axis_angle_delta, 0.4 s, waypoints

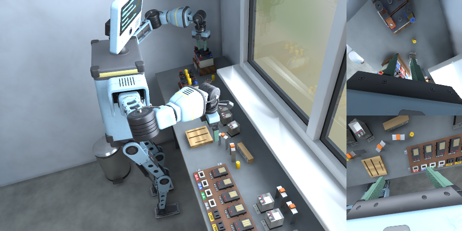R 333 -436 250, 0 1 -100, 0 -100 -1, 110. L 527 306 258, 0 1 -100, 69 -72 -1, 34. Base. Camera 96 -1275 1113, 7 76 -65, 96 -22 -15

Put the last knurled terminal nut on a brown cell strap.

right position: 0.0 0.0 0.0
left position: -8.9 -11.0 3.1; rotation: -0.02 0.02 1.00 18.8
base: 0.0 0.0 0.0
